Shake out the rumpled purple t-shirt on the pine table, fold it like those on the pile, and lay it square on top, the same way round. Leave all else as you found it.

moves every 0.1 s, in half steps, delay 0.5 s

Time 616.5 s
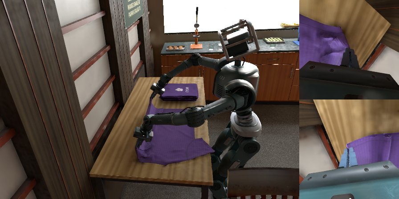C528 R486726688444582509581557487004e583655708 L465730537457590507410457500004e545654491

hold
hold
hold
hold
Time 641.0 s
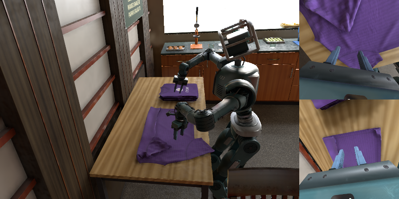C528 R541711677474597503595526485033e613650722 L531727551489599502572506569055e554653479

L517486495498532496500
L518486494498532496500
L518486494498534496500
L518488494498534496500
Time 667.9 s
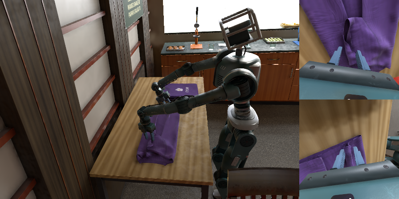C528 R526746682551586492585448487028e563663680 L484743570512599499580489440044e536661534

R476444499504500531500 L501450493501478506500
R488446496503500525500 L507458491500480503500
R494450495504500521500e532456538 L513462490500482500500
R495450493504500521500e528460532 L515464491500482500500
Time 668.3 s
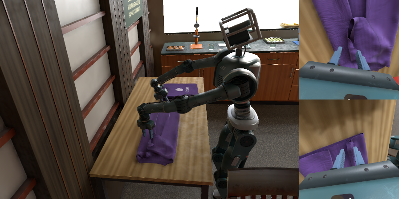C528 R520739682541591493590458486028e565657685 L481737570506600500583495445044e535656528

R496448492503500522500e532464533 L513464490500480500500
R498448493503500522500 L513464490500480500500
R498462496502500514500 L509472495500486500500
R498486499501500506500 L505490497
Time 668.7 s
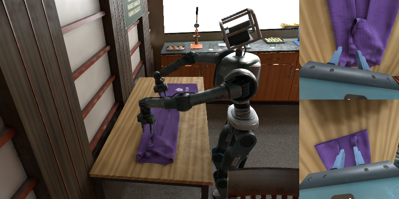C528 R515727682520598497597480485028e572646698 L482726568500600500592500460044e535648519

hold
hold
hold
hold
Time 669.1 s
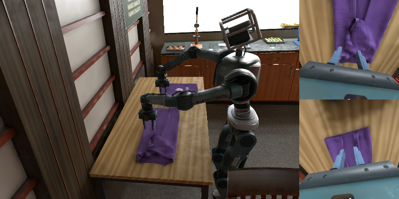C528 R514715680503600499599497485028e579638705 L485717566500600501597501474044e536643513

hold
hold
hold
hold
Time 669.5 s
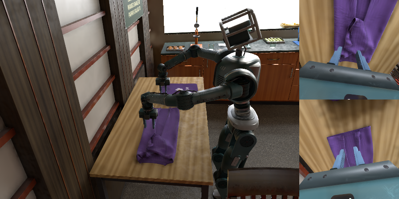C528 R513713680500600500599500485028e580637706 L485716565500600500597500476044e536642512

B500501500
B500506500
B501512500
R500498497 B502518501
B503524501
B503528501
B504531501
B504533501
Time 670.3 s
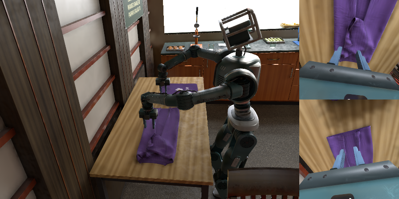C528 R513714679500600500599500485028e580637705 L485716565500600500597500476044e536642511

B504534501
B504534501
B504532501
B503529501
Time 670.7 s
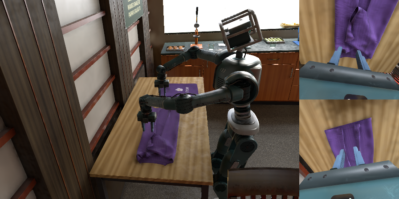C528 R510713669500600500599500485028e577637695 L483716555500600500597500476044e533642502

B503526501
B502521500
B502516500
B501510500
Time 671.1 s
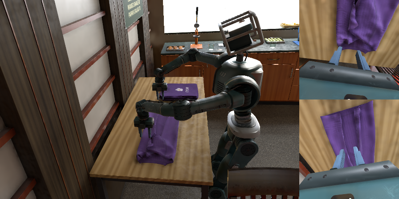C528 R506713654500600500599500485028e572637681 L479716539500600500597500477044e529642487

hold
hold
hold
hold
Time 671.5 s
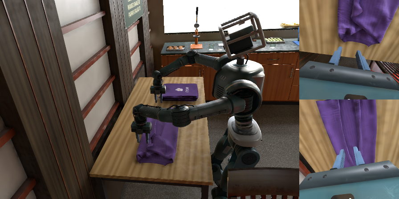C528 R503713642500600500599500486028e569637669 L476716527500600500597500477044e526642475

hold
hold
R500510500e500510500 L500510500e500510500
R500526500e500526500 L500526500e500526500
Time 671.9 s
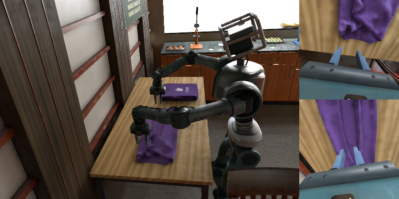C528 R502713640500600500599500486028e568637667 L475716525500600500597500477044e526642473

R500540500e500538500 L500542500e500540500
R500550500e498546499 L500550500e500546500
R500554500e498550499 L500554500e499550502
R500548500e500548500 L500548500e500548500
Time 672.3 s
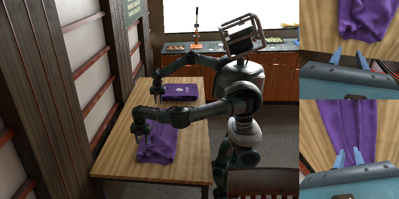C528 R502713640500600500599500486028e568637667 L475716525500600500597500477044e526642473

R500542500e500544500 L499542502e500544500
R500534500e502538501 L500532500e498536499
R500518500e500524503 L500518500e501526496
Le500506500
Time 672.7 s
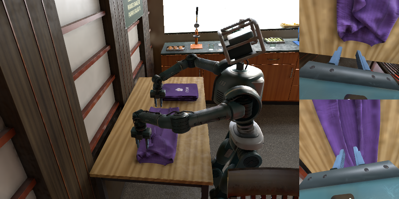C528 R502722640500600500599500486028e568644667 L475725525500600500597500477044e526650473

Re500500500 Le500498500
hold
hold
R499500494500498500519 L500498500500498500512
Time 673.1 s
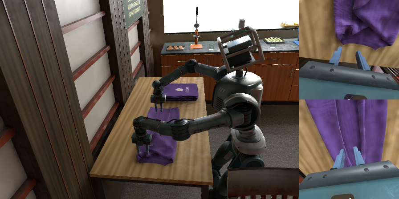C528 R502732640500600500599500486028e568654667 L475734525500600500597500477044e526660473

R508500463502488501500 L498500503502486501500
R516498431502476501500 L495498506502474501500
R517496417502470501500 L493498505502470501500
R520498414500468503500 L493496505502468501500
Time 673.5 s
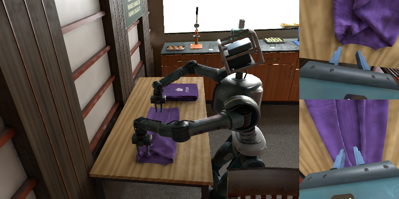C528 R502732640500600500599500486028e568655667 L475735525500600500597500477044e526661473

R518498415500470503500 L494498508504468501500
R517498417502470501500 L494498508503468502500
R518498415502470501500 L493496505502468501500
R520498414500470503500 L492494507502468501500
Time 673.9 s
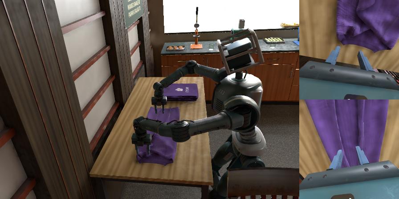C528 R504732632499600500600501495046e567655666 L474734526499600501599501487056e526661473

R518496415500470503500e468488462 L492496507503468502500
R518496415502470501500e465488454 L492498507503470502500
R518498415502470501500 L493498505503470500500
R518498415500470503500 L495498506503468500500
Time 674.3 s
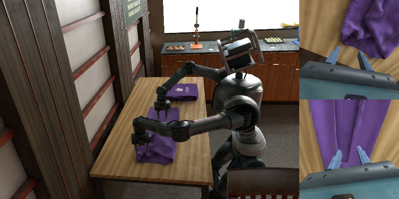C528 R508731613498600501598502519047e562654661 L473734527498600503599502512056e526661473

R518496415500468503500 L495496506502468501500e499494504
R518498415503468502500 L493496505502468501500e498494506
R511504422504470501500 L491500505504468501500e499500504
R503510428503470500500 L492508507504468501500e499504504
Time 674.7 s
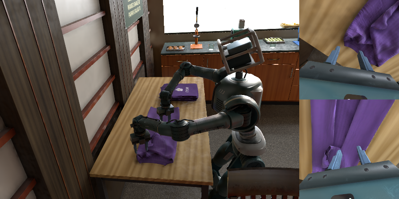C528 R512730594495600501591504541047e555653652 L471733529495600504593503536056e525661474

R498512432503470500500 L492508507503468500500e500502510
R499514430506468499500 L493510505504466498500e498506509
R499512430506468499500 L492510504506466499500
R500514432506470499500 L492512504504468498500
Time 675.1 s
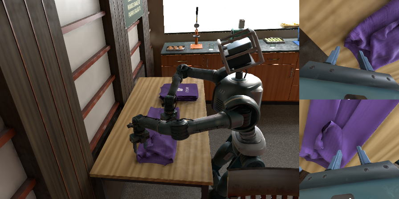C528 R516730575493600501578504562047e547653640 L470732530494600504582502558056e525660476

R499510430506470499500 L491506505503468500500
R499512430506470499500 L493508505503466500500
R499512430504468501500 L493508505506466499500
R499512430504468501500 L492508504506466499500
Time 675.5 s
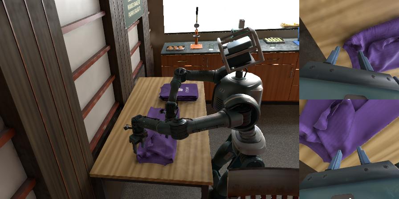C528 R516732559493600503561502579047e542654624 L468734531493600506564500577056e525661477

R498512432506470499500 L492508504503468500500
R499510436506472499500 L493508505503470500500
R500506462503482500500 L495506503503482500500
R500502487
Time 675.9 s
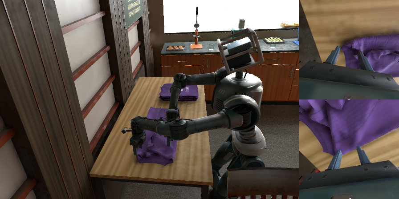C528 R516735543493600506541497591047e540658608 L466736532492599507542497591056e524663479

L500500503500500500500
hold
hold
hold
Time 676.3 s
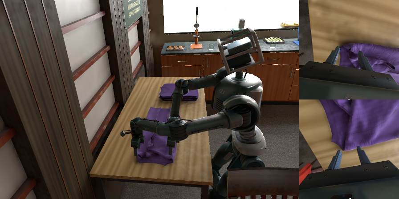C528 R516738528491599509518493598047e541661592 L465738533491599508518494598056e524664480

R499500502
R498500503
hold
hold
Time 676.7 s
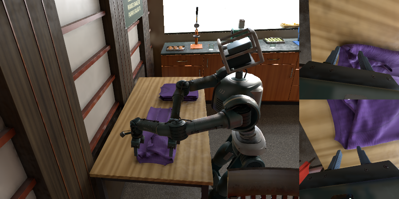C528 R516738527491599509516493598047e542661590 L464738534491599508516493599056e524665481

hold
hold
hold
hold
hold
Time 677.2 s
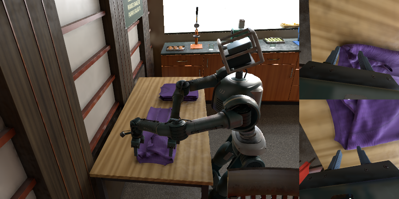C528 R516738527491599509516493598047e542661590 L464738534491599508516493598056e524665481

hold
R499516494500500500504 L500516497500500500503
R499530492498500499500 L500532497e499510507
R499536492 L500536497500500497500
R499536492 L500534497
R500536490 L501536496
R499534492500500497500 L501536496
R499524494 L500524500
R498514499 L502514501
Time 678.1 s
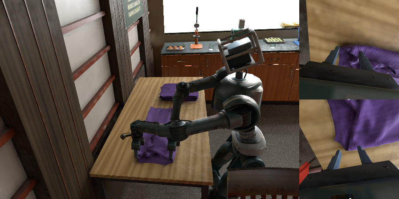C528 R516742526492599508516493598051e542664589 L464742533491599508516493598059e524666481

R500508500 L500508500
R500508500 L500510500
R500510500 L500510500
R500510503 L500510500
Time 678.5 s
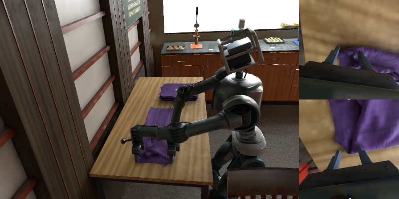C528 R515750524493599508516493598051e544669586 L465750532492599508516493599059e525670483

L500506500
R500502500 L500504500498500499500
hold
hold
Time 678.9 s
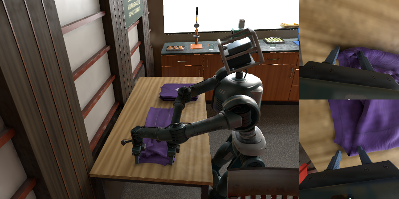C528 R515752524493599508516493599051e544671585 L465752533492599508516493598059e525672484

hold
hold
hold
hold
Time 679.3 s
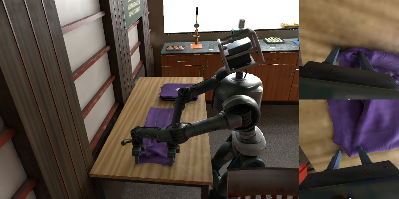C528 R516753524493599508516493599051e544671585 L465752533492599508516493599059e525673485

hold
R500502500500500500497 L500504500500500500497
R500504500
R499504502500500500497 L502504501500498500497
R499502502 L500504503
R500502503499500502497 L500504503498500499497
hold
R500502503500500500497 L502504501500500500497
R499502504 L500504503
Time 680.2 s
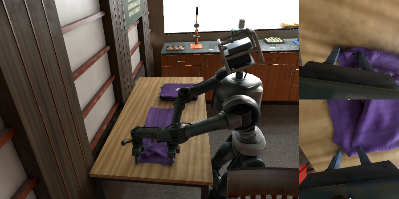C528 R516753524493599508516493598045e544671585 L465752533492599508516493599053e525673485

R499502504500500500497 L500504503500500500497
hold
R500502503498500499497 L502504501498500499497
R499502504 L500504503
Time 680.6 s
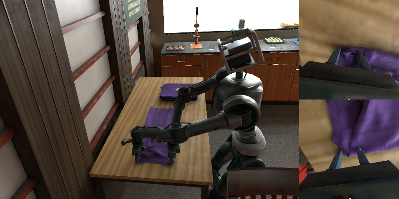C528 R516753525492599508516493599040e544671585 L465752534493599508515493599048e525673485

R499504504500500500497 L500504503498500499497
hold
R500502503500500500497 L502504501499500502497
L500504503
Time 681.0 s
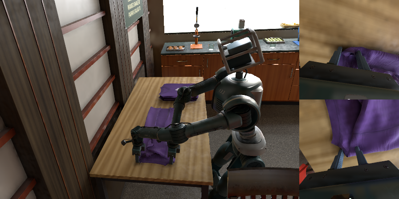C528 R516753525492599508516493599034e544671586 L465752534492599509515492599042e525673485

R500504503500500500497 L502506501498500499497
R499504504 L500506503
R499504504498500499497 L502504501500500500497
L502504501
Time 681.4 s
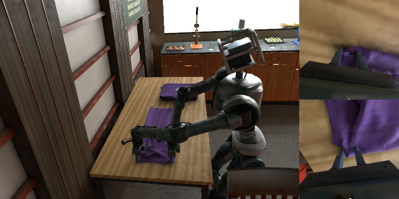C528 R516753526492599508516493599029e544671587 L465752535493599509515493599036e525673486

R500504503500500500497 L502506501498500499497
R499504504 L500506503
R499504504500500500497 L500506503500500500497
L502506504500500500500
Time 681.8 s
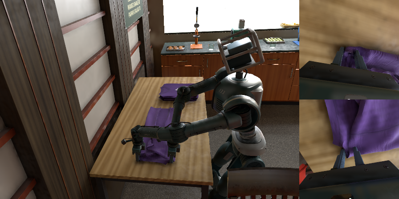C528 R516753527492599508516493599023e544671587 L465752535492599508515493599031e525673487

R499504504500500500497 L502506501498500499497
R501504506 L500506503
R499504504500500500497 L500506503500500500497
R499504504 L502506504
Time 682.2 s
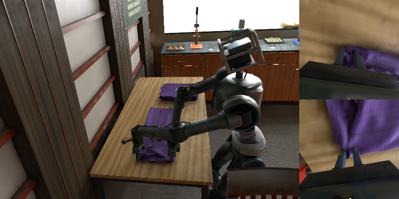C528 R516753527492599508516493599018e543671588 L465752536492599508515493599026e525673487

R500504503500500500497 L502506504500500500497
hold
R499504502498500499497 L502506504498500499497
hold
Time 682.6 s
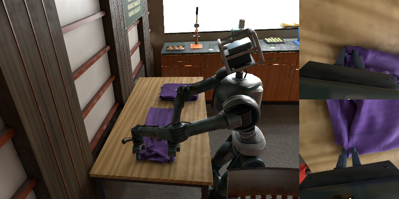C528 R516753528492599508515493599014e543670589 L465752537492599508515493599022e525673487

R500506500500500500497 L500506503500500500497
hold
L500506500498500499497
hold
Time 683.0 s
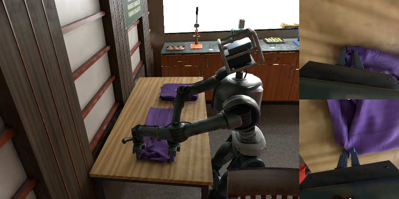C528 R516753528492599508515493599009e543670589 L465752537492599509516493599018e525673487

L501508498500500500497
hold
L501506498498500499497
hold
